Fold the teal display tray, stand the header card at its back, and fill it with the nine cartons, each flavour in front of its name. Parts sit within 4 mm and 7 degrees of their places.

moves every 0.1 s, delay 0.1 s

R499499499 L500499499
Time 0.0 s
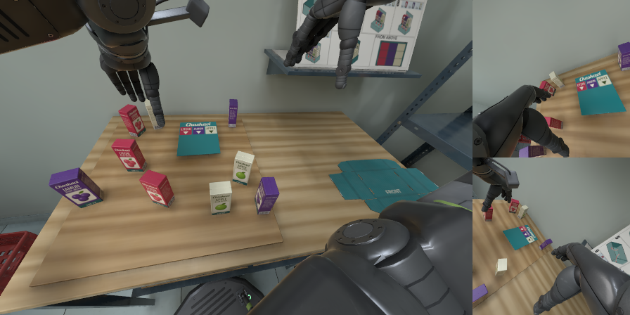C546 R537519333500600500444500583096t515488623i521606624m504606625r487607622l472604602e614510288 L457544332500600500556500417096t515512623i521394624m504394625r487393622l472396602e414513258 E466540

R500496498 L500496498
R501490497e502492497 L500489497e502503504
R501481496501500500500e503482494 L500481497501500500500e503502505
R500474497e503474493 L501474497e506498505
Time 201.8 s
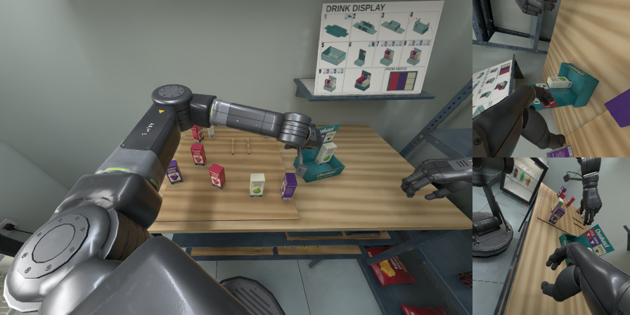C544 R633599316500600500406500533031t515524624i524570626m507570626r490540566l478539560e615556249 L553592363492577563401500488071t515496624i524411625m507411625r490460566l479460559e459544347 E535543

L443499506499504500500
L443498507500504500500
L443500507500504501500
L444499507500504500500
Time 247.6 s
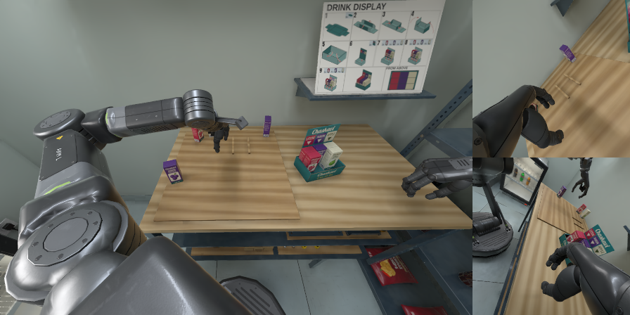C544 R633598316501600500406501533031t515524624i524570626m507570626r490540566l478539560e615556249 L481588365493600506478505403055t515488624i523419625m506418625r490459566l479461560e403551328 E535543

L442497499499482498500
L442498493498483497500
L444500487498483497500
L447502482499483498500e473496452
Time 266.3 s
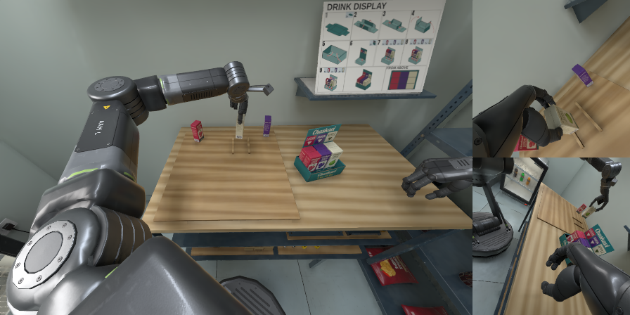C544 R633598316501600500406501533031t515524624i524570626m507570626r490540566l478539560e615556248 L506584401493600506481505402043t515483624i524425626m506425625r490458557l478459551e431538342 E535543

L544489465500514502500e525492505
L544488465501514502500e527489504
L544488466501514502500e529489503
L543489466501513502500e532492503
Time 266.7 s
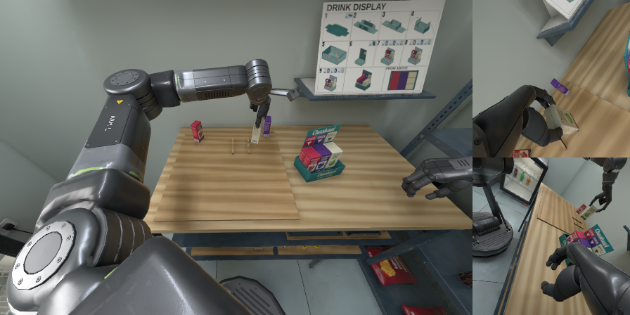C544 R633598316501600500406501533031t515524624i524570626m507570626r490540566l478539560e615556248 L522580389492599508464505407043t515483624i524425626m506425625r490458557l478459551e440535344 E535543

L544488466501513502500e533493502
L544488466501514501500e534491500
L543490466501514501500e534490498
L543489467501514502500
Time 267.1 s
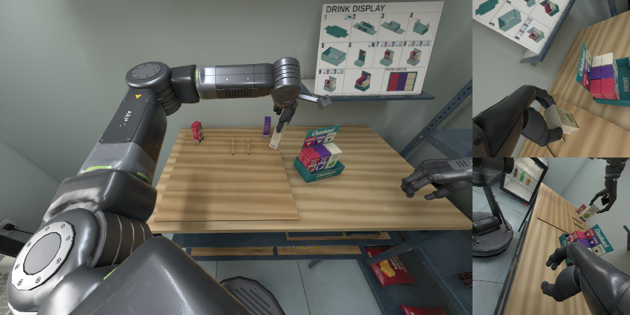C544 R633599316501600500406501533031t515524624i524570626m507570626r490540566l478539560e615556249 L543576374491599512445505417043t515483624i524425626m506425625r490458557l478459551e454531345 E535543

L544489467501514502500
L546492468501514502500
L547494470501514502500
L548497474501514502500e543499489
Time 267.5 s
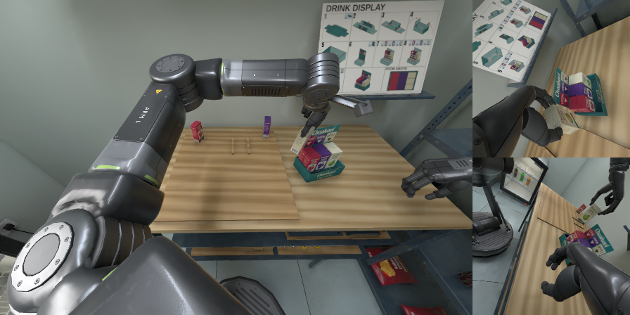C544 R633599316501600500406501533031t515524624i524570626m507570626r490540566l478539560e615556249 L561573361490598515429504430043t515483624i524425626m506425625r490458557l478459551e469528343 E535543

L549501477501514501500e542501487
L549506480501515501500e543507486
L549511484501515502500e543510483
L547517491501515502500
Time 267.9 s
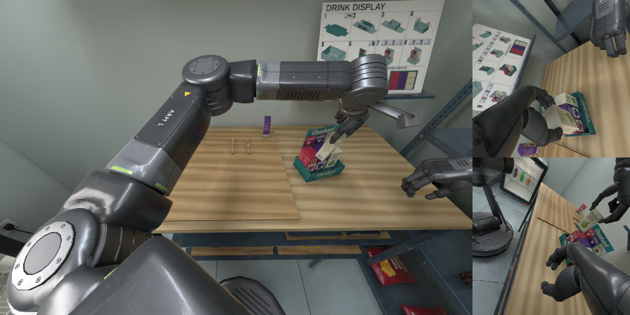C544 R633599316501600500406500533031t515524624i524570626m507570626r490540566l478539560e615556249 L582573351490598518416502446043t515483624i524425626m506425625r490458557l478459551e487529338 E535543

L540523501502514501500
L530525509502513500500
L520525513501511501500
L510520513501508500500
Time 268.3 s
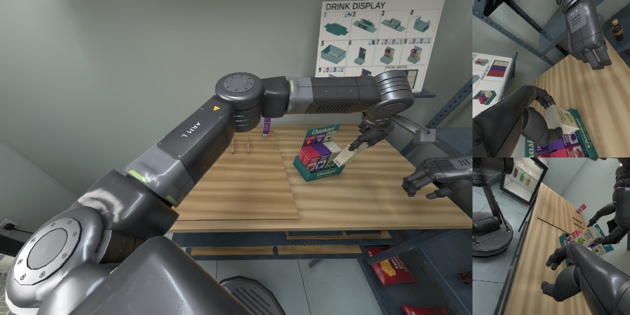C544 R633598316500600500406500533031t515524624i524570626m507570626r490540566l478539560e615556248 L599582350491597521407499464043t515483624i524425626m506425625r490458557l478459551e501536332 E535543

L504513509501506500500
L500508506
hold
hold
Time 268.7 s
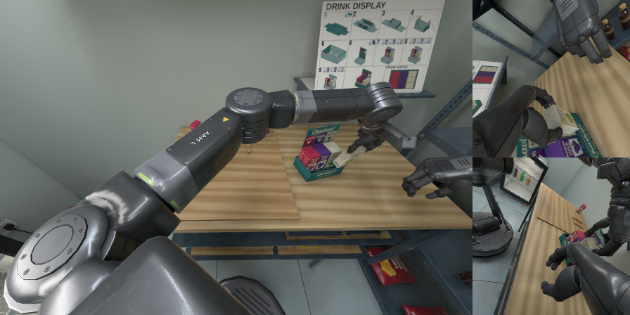C544 R633598316501600500406500533031t515524624i524570626m507570626r490540566l478539560e615556248 L603588354492597523404498472043t515483624i524425626m506425625r490458557l478459551e505541330 E535543

hold
hold
hold
L497499500
L496499501
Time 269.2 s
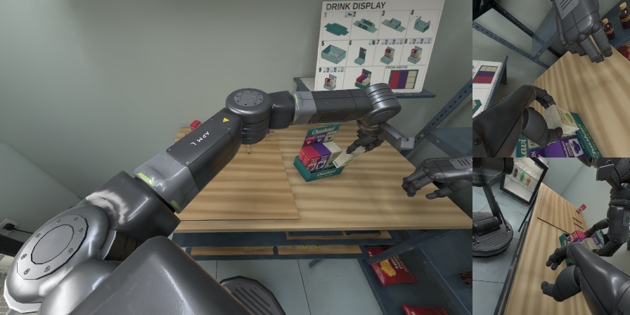C544 R633598316500600500406500533031t515524624i524570626m507570626r490540566l478539560e615556248 L603589355492597523404499473043t515483624i524425626m506425625r490458557l478459551e505542330 E535543

hold
hold
hold
L497500505501502500500
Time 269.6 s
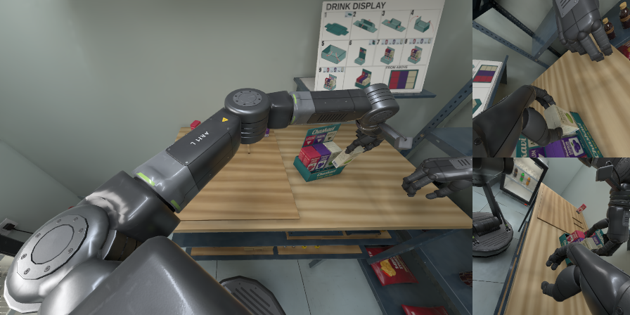C544 R633598316500600500406500533031t515524624i524570626m507570626r490540566l478539560e615556248 L602589355492597523404499473043t515483624i524425626m506425625r490458557l478459551e504542331 E535543

L496503510501503501500
L495505510
L497505505500501500500
L498506503499501499500
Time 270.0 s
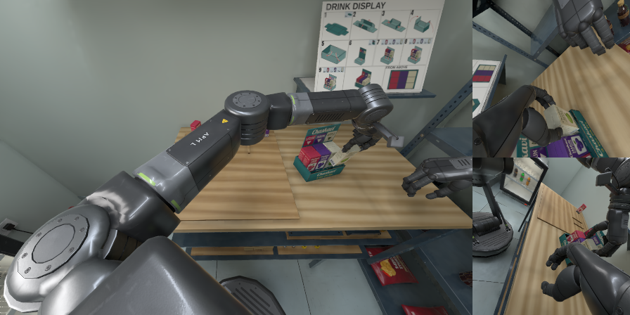C544 R633598316500600500406500533031t515524624i524570626m507570626r490540566l478539560e615556248 L602591358492597524403498475043t515483624i524425626m506425625r490458557l478459551e504543331 E535543

L498509503496500499500
L496513508491500498500
L495517512487500496500
L496521512487500496500
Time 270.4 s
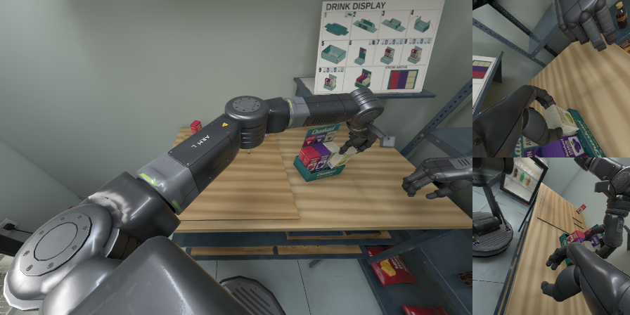C544 R633598316500600500406500533031t515524624i524570626m507570626r490540566l478539560e615556248 L601595360493598518403498476043t516483624i524425626m506425625r490458557l478459551e504547331 E535543

L498521509489500497500
L500515505493500498500
L500509502496500499500
L499504499499500499500
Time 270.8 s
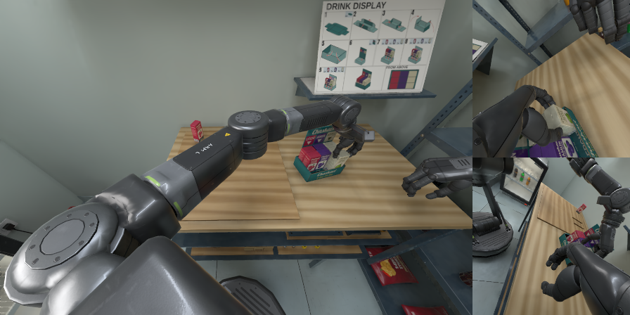C544 R633598316500600500406500533031t515524624i524570626m507570626r490540566l478539560e615556248 L601604364497600502403498476043t515483624i524425626m506425625r490458557l478459551e506554329 E535543

L498502499
hold
hold
hold
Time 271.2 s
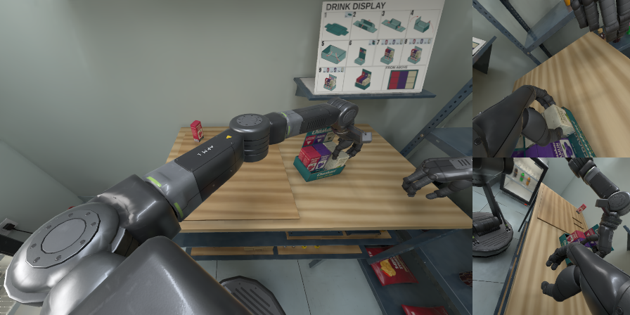C544 R633598316500600500406500533031t515524624i524570626m507570626r490540566l478539560e615556248 L602606364498600501403499476043t515483624i524425626m506425625r490458557l478459551e506555329 E535543

Lt500489498i499506499m501505499r500499499l500499500
L498499500t500496500i500502500m500502500r500500499
L498498500t500501500i500499500m500499500r500501500l500501500
L498497500t500501500i500498500m499498500r500501500l500501500
L498490499t500501500i500498500m500498500
L496481499t500502500i500497500m500498500e499488502
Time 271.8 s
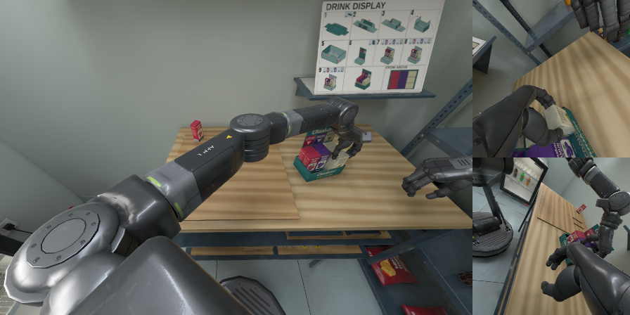C544 R633598316500600500406500533031t515524624i524570626m507570626r490540566l478539560e615556248 L602605364498600501403498476047t515485625i524424626m506424626r490458556l478459551e506555329 E535543

L489471498500498500500t500505500i500494500m500494500r500500501l501500501
L479469496500495500500t500510500i500489500m500489500r500501504l501500503
L465472494500493500500i500490500m500489500r500501503l501501503
L453477492500492500500r500501506l500501506
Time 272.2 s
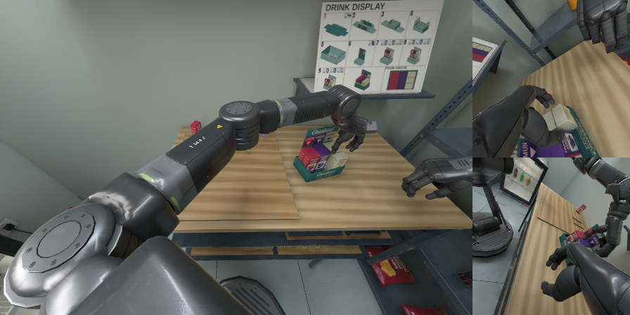C544 R633598316500600500406500533031t515524624i524570626m507570626r490540566l478539560e615556249 L596595363498600501404499472062t515492625i524415626m506415626r490459559l479460553e500550334 E535543

L446482492499492500500
L445486492499493500500r500500504e445486518
L445488493499493500500l500500502
L444489494499492500500r500500502
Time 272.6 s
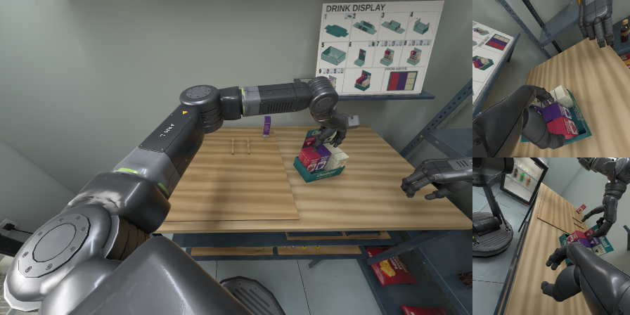C544 R633599316500600500406500533031t515524624i524570626m507570626r490540566l478539560e615557249 L575589360499600501408499461070t515496625i524411626m506411626r490460564l478461558e478545344 E535543

L444493498499492501500l501500501
L443493503500492501500r500500502
L445495510500492500500
L446497517499492500500e453500497
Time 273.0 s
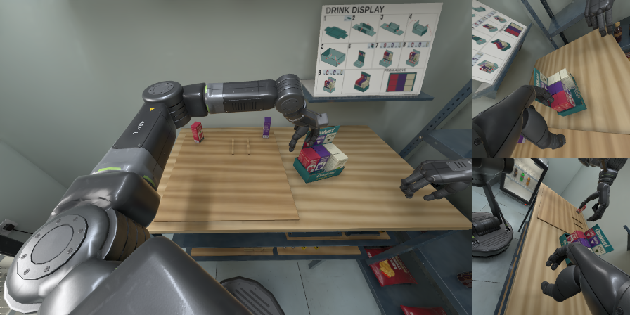C544 R633600316500600500406500533031t515524624i524570626m507570626r490540566l478539560e615557249 L556586360499600501412500452070t515496625i524411626m506411626r490460565l479461559e455542347 E535543

L449499523499492500500e456500494
L450500526500492501500
L452499528500493501500
L452502528499493500500
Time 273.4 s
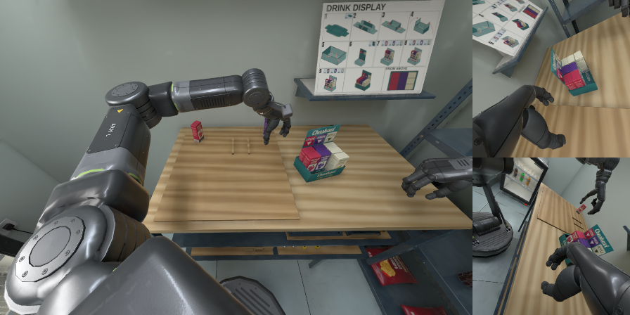C544 R633598316501600500406501533031t515524624i524570626m507570626r490540566l478539560e615556249 L532585370499600501419500441070t515496625i524411626m506411626r490460566l479461559e436542344 E535543

L452501529500492500500
L452501529500492500500
L453500530500492500500e473502488
L453500530500492500500e474500487
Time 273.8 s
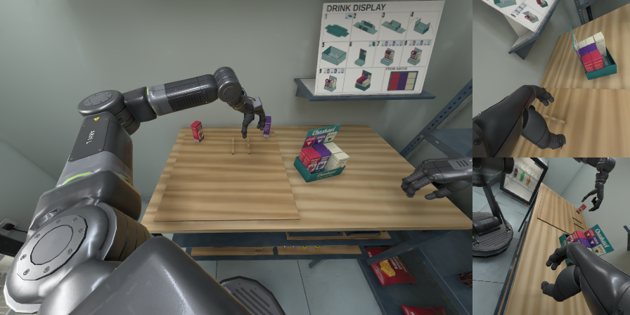C544 R633599316501600500406501533031t515524624i524570626m507570626r490540566l478539560e615556249 L514586380499600500425500434070t515496625i524411626m506411626r490460566l479461559e422545340 E535543

L453501529500492500500
L454501528500492500500
L453501529501492500500
L453501529501492500500
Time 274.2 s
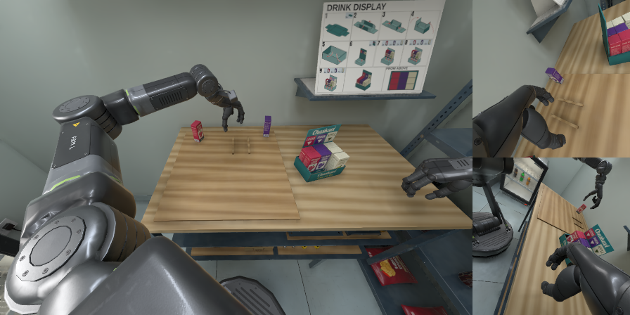C544 R633598316501600500406501533031t515524624i524570626m507570626r490540566l478539560e615556249 L492587395500600500435500424070t515496625i524411626m506411626r490460566l479461559e412546334 E535543

L452501529500492501500
L453501528500492501500
L454501528500492500500
L454501529500492500500
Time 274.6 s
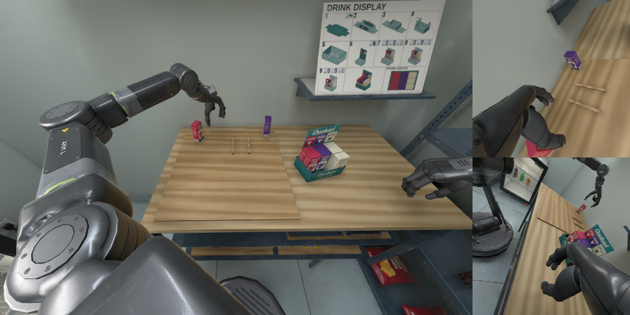C544 R633598316501600500406501533031t515524624i524570626m507570626r490540566l478539560e615556249 L473588407500600500444499417070t515496625i524411626m506411626r490460566l479461559e406547330 E535543

L456502527501492500500e498498500
L459504525501492500500
L466506521501493500500
L474510516500494500500
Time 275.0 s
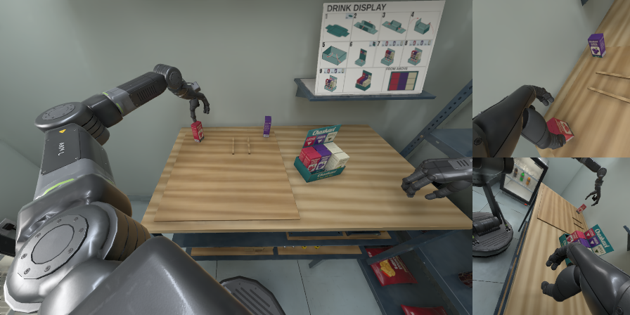C544 R633598316501600500406501533031t515524624i524570626m507570626r490540566l478539560e616556249 L455590419500600500453500412070t515496625i524411626m506411626r490460566l479461559e405547329 E535543

L483509510501495500500
L490507505501497501500
L495503501
hold
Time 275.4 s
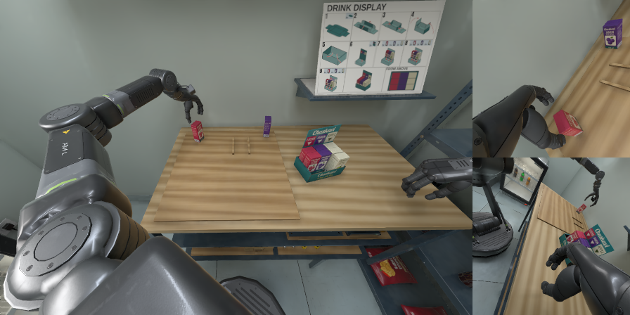C544 R633598316501600500406501533031t515524624i524570626m507570626r490540566l478539560e616556249 L448594423500600500459500409070t515496625i524411626m506411626r490460566l479461559e406548330 E535543

hold
L500499499
hold
L501504498500499500500t500495500i500504500m500505500
L501515496500498499500
L501523496i500504500m500505500
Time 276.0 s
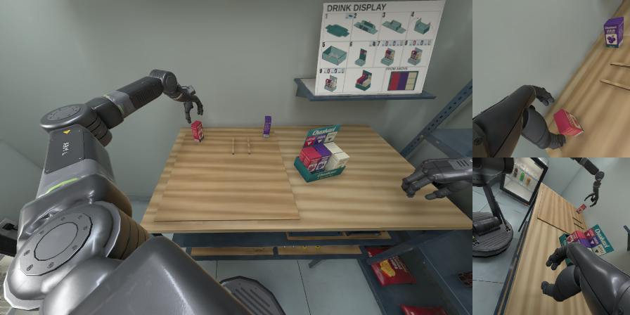C544 R633598316501600500406501533031t515524624i524570626m507570626r490540566l478539560e615556249 L448594423500600500459500409070t515496625i524411626m506411626r490460566l479461559e406549330 E535543

L500522497500499500500t500496500i500504500m500505500
L500515498t500496500i500504500m500505500
L501507498t500496500i500504500m500505500
Lt499496500i500505500m500505500
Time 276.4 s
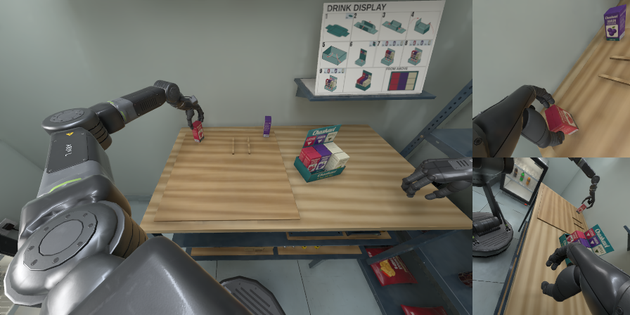C544 R633598316501600500406501533031t515524624i524570626m507570626r490540566l478539560e616556249 L448604422500600500461500408057t516490625i524417626m506418626r490460566l479461559e405551329 E535543

Lt499496500i500505500m500506500
Lt500496500i500505500m500506500
Lt500496500i500506500m500502500
Lt500501500i500506500m500500499
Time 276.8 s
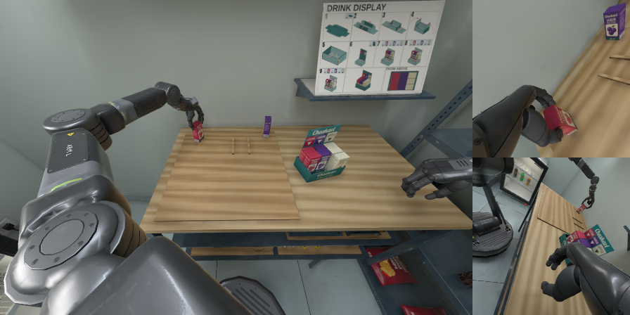C544 R633598316501600500406501533031t515524624i524570626m507570626r490540566l478539560e615556249 L448605422500600500461500408047t515485625i524423626m506424626r490460566l479461559e405551330 E535543

Lt500499500i500501500m500502499
Lt500494499i499502499m500505499r500500499
Lt501486498i499504499m500507499r500500497l500500498
Lt501484497i499507498m500508498
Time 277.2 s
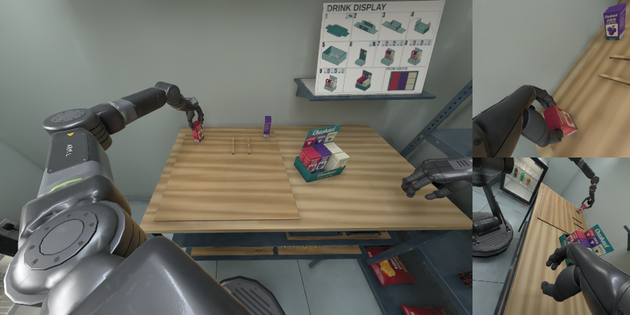C544 R633598316501600500406501533031t515524624i524570626m507570626r490540566l478539560e615556249 L448605422500600500461500408046t515486625i524425626m506425625r490460566l479461559e405551329 E535543

Lt501485498r500500497l501500497
Lt501485498i499508499m500509498r499500497
Ll501500498
L502497498r500500497l500500498
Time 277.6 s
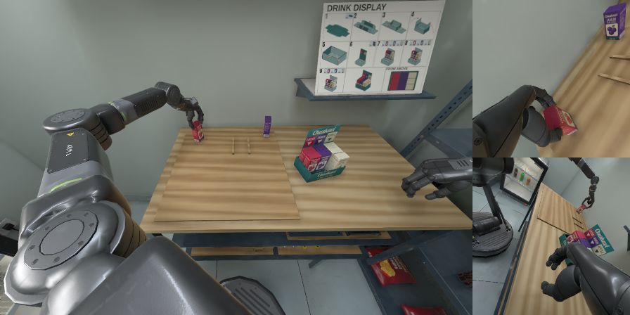C544 R633598316501600500406501533031t515524624i524570626m507570626r490540566l478539560e616556249 L448605422500600500461500408043t515484624i524426625m506426625r490460562l479461556e405551329 E535543

hold
Lr500499497l500500498
hold
Li500507499r500499497l500499498
hold
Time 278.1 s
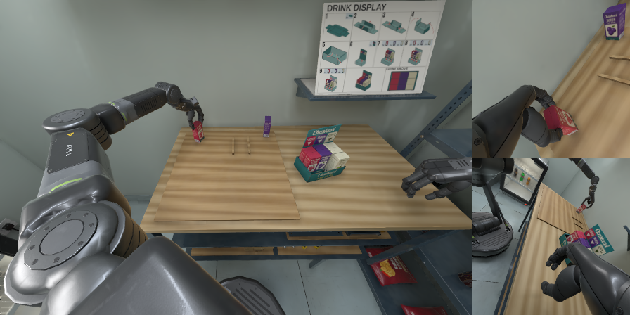C544 R633598316501600500406501533031t515524624i524570626m507570626r490540566l478539560e616556249 L448605422500600500461500408043t515484624i523426625m506426625r490459558l479460553e405551329 E535543

L501491498
L502482497r499499499l500499499
L510475491501503500500
L523473481501506501500
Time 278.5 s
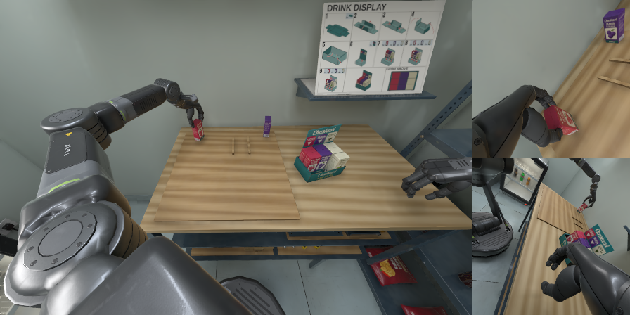C544 R633598316501600500406501533031t515524624i524570626m507570626r490540566l478539560e616556248 L449602422500600500461500408043t515484624i524426625m507426626r490459557l479459552e405550329 E535543

L536478473502508502500
L544484468502509502500e498495499
L547491466501509502500e502495502
L549492465501509502500e505496504
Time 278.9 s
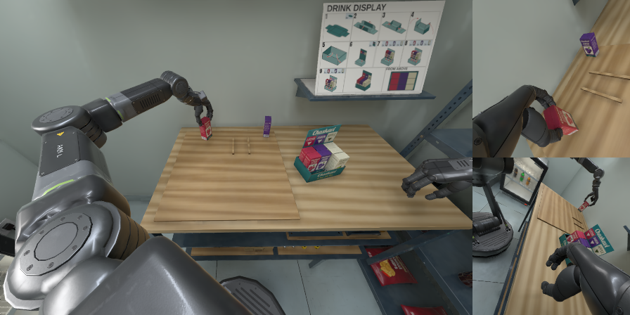C544 R633598316501600500406501533031t515524624i524570626m507570626r490540566l478539560e616556249 L464593411498600503450501413043t515484624i524426625m507426626r490458556l478459551e403549328 E535543

L548494465502509502500e507497506
L547494466502509501500
L547495465501509501500
L548495465501508502500
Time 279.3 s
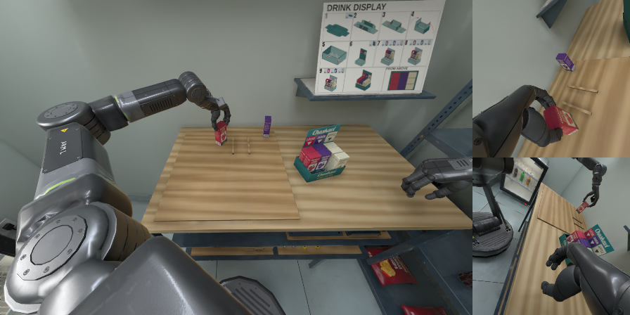C544 R633598316501600500406501533031t515524624i524570626m507570626r490540566l478539560e615556249 L484591398496600506439502421043t515484624i524426625m507426626r490458556l478459551e406547330 E535543

L549495465501508502500
L548495465502509501500
L547494465502509501500e524494514
L547494465501509502500e528492515
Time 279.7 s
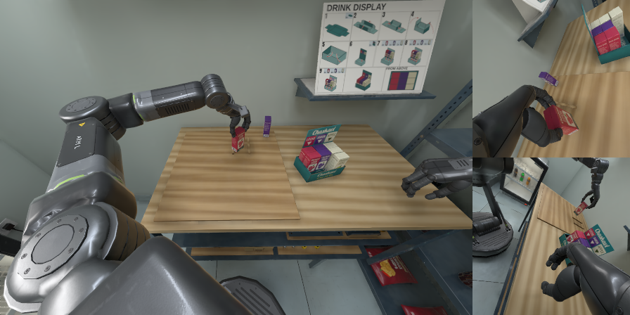C544 R633598316501600500406501533031t515524624i524570626m507570626r490540566l478539560e615556249 L501590385495600508431502428043t515484624i524426625m507426626r490458556l478459551e413546335 E535543

L548494465501508502500e534493516
L548495465502508501500e536494515
L548495465502509501500
L547495465502509502500
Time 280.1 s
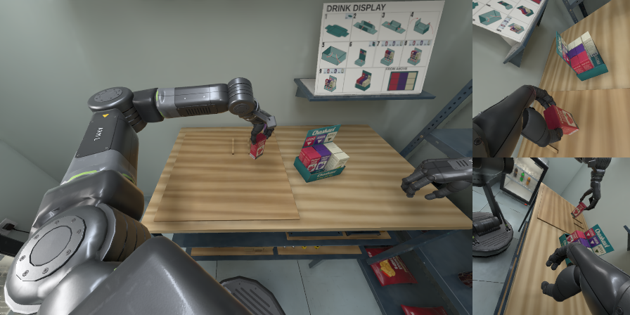C544 R633599316501600500406501533031t515524624i524570626m507570626r490540566l478539560e615556249 L523588370493599512422502438043t515484624i524426625m507426626r490458556l478459551e427544342 E535543

L547495465502508502500
L547495465502508501500
L548495465502509501500e549492505
L547495466502509501500e549492502
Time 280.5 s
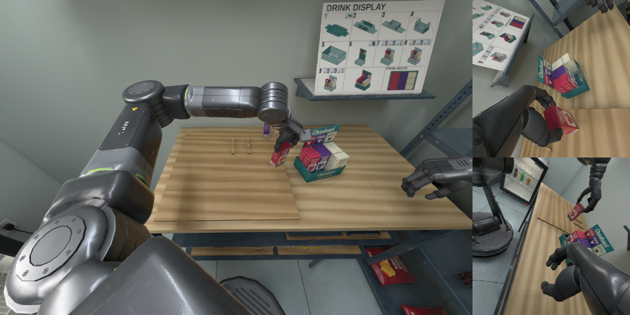C544 R633598316501600500406501533031t515524624i524570626m507570626r490540566l478539560e615556249 L541587358492599515416501446043t515484624i524426625m507426626r490458556l478459551e445542346 E535543

L548495468502509501500e551493499
L549496470502509502500e554494495
L551496479502509502500e553495492
L550498491502509501500
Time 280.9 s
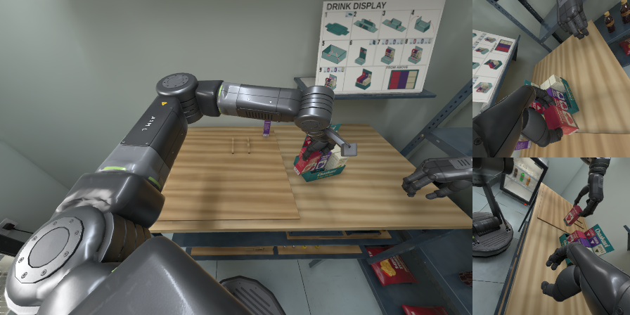C544 R633598316500600500406500533031t515524624i524570626m507570626r490540566l478539560e615556248 L561585345492598518409500458043t515484624i524426625m507426626r490458556l478459551e466538346 E535543

L542504504501508501500
L531505513501507500500
L519507515502506500500
L510508512501504500500
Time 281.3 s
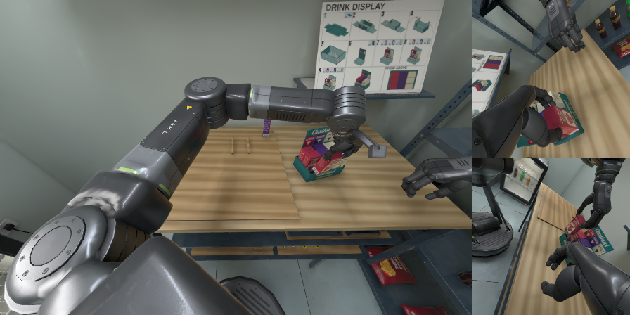C544 R633598316500600500406500533031t515524624i524570626m507570626r490540566l478539560e615556249 L579587345491597521405498468043t515484624i524426625m507426626r490458556l478459551e482539342 E535543

L504505507501502500500
hold
L498499501
hold
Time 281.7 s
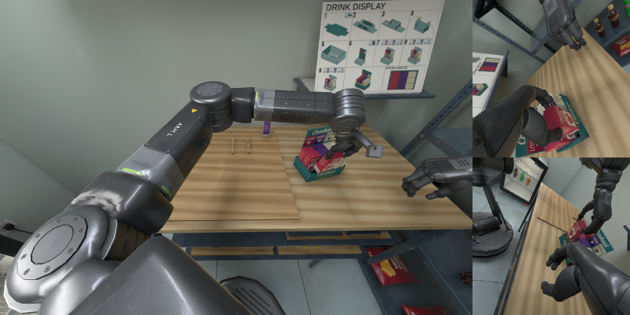C544 R633598316500600500406500533031t515524624i524570626m507570626r490540566l478539560e615556248 L582589348492597523404498472043t515484624i524426625m507426626r490458556l478459551e484541341 E535543

L498499500
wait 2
L498499500m499509497r500499499l500499499
L497499500
hold
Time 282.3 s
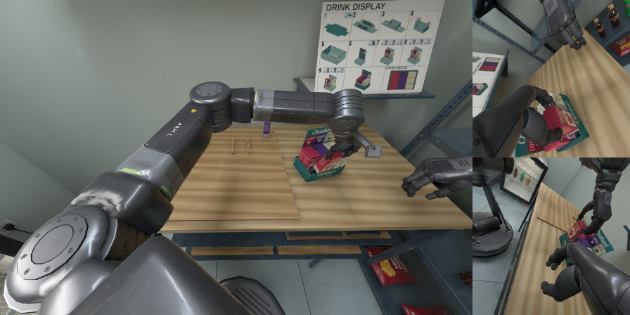C544 R633598316500600500406500533031t515524624i524570626m507570626r490540566l478539560e615556248 L582590349492597523404499472043t515484624i524426625m506426625r490458556l478458551e484542342 E535543

hold
hold
L497499500502500500500
L495500500504500500500
L493502505
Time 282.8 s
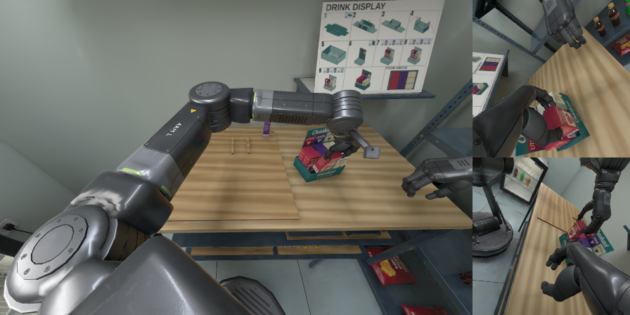C544 R633598316500600500406500533031t515524624i524570626m507570626r490540566l478539560e615556248 L581590349492597524404499472043t515484624i524426625m506426625r490457556l478458551e484542342 E535543

L493503510
L494505510
L497506505
L498507503499500499500
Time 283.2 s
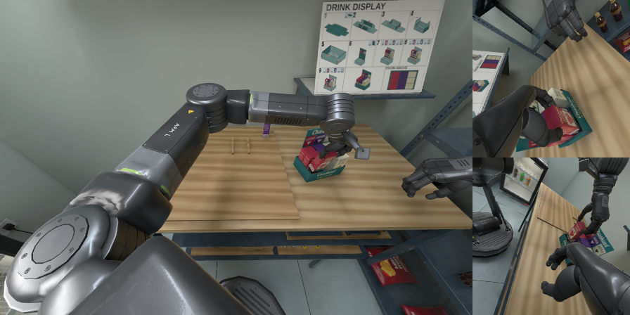C544 R633598316500600500406500533031t515524624i524570626m507570626r490540566l478539560e615556248 L579592352492596526404499472043t515484624i524426625m506426625r490457556l478458551e482543343 E535543

L498509503496500499500e497505501
L496512508491500497500
L495516511487500496500
L494521512487500496500
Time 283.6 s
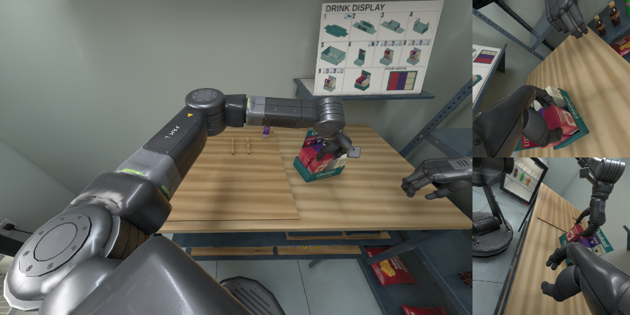C544 R633599316500600500406500533031t515524624i524570626m507570626r490540566l478539560e615556249 L579598354494598517404499472043t515484624i524426625m506426625r490457556l478458551e480546344 E535543

L494521509489500497500
L495516504493500498500
L495508501497500499500
L497504499499500499500
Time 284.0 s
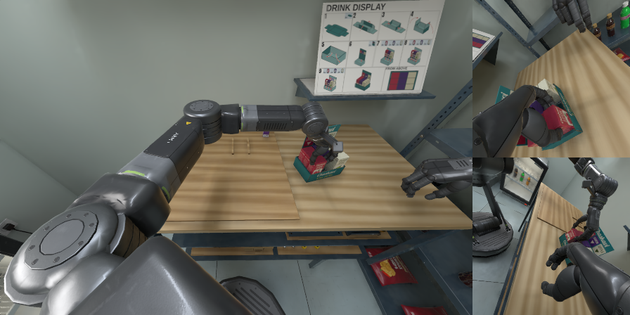C544 R633599316501600500406501533031t515524624i524570626m507570626r490540566l478539560e615556248 L577606357498600503404499472043t515484624i524426625m506426625r490457556l478458551e476553344 E535543

L498502499
hold
hold
hold
R489498495 Lt500492499i500503499m500505498
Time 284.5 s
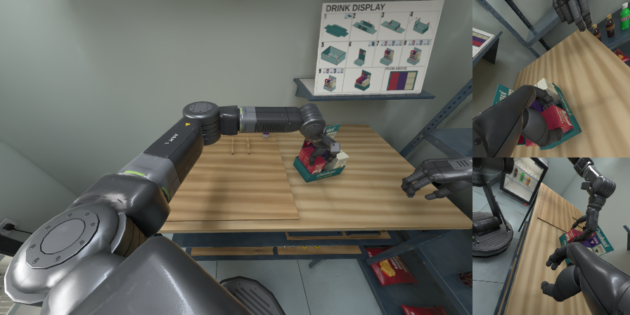C544 R633599316500600500406500533031t515524624i524570626m507570626r490540566l478539560e615556249 L577607357499600503404500472043t515484624i524426625m506426625r490457556l478458551e476554345 E535543

R478498491 Lt500501500i500501500m500501500
R467498485 Li500499500m500499500
R459496482 L499497499t500502500i500498500m500498500
R453496480 L498489499t500502500i500498500m500498500
